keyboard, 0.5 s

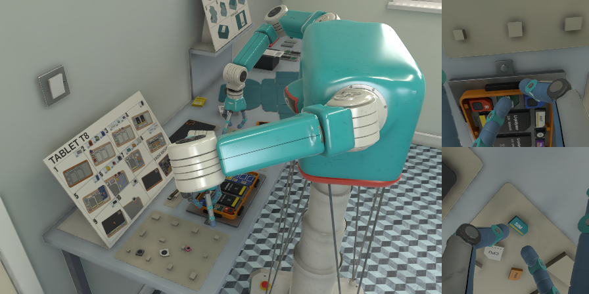R 44 796 1300, 0 100 0, 90 0 -44, 22, tips 0 -18 123, 92 0 112, 0 18 123, -96 0 108. L -56 776 829, 1 100 1, -97 1 -26, 16, tips 0 15 123, 96 0 109, 0 -15 123, -96 0 109. Base. Camera 837, -1 57 82, 100 1 0

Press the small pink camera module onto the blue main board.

R> x1 L> a42 f9 s96 q23
